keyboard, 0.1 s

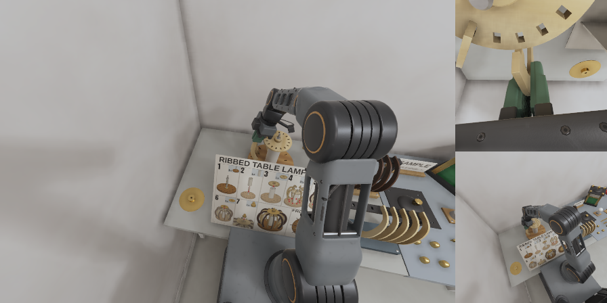R 123 536 490, -26 97 -1, 8 1 -100, 4. Base. Camera 737, 0 79 62, 100 0 0

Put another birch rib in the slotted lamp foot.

> f4 x4
